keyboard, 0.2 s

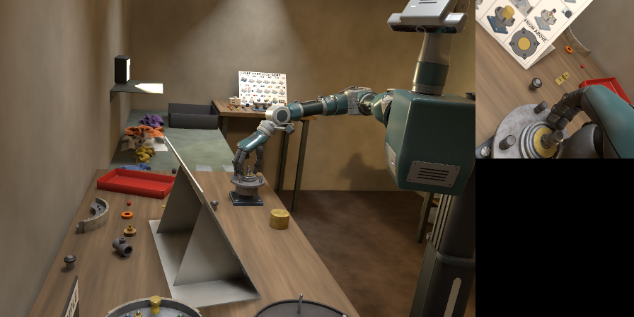R 72 445 1313, -4 100 -1, -86 -5 -51, 43, tips 14 16 125, 24 74 125, 6 73 125, -10 42 58, -22 41 52. Base. Camera 555, 2 29 96, 100 -8 0

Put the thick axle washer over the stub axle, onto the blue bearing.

> z4 thumb 0 2 0 ring 0 -2 5 little 0 -1 3
